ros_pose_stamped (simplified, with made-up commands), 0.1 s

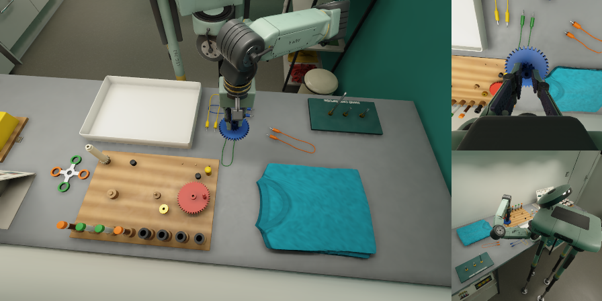R 557 -45 213, 0 0 -100, 33 94 0, 18. Base. Camera 875 -183 720, -42 14 -90, 33 95 0
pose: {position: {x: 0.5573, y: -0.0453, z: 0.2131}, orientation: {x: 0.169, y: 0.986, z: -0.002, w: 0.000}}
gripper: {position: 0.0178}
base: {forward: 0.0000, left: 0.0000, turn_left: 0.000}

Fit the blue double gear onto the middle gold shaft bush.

pose: {position: {x: 0.5574, y: 0.0255, z: 0.2131}, orientation: {x: 0.187, y: 0.982, z: 0.002, w: -0.002}}
gripper: {position: 0.0000}
base: {forward: 0.0001, left: 0.0001, turn_left: 0.000}
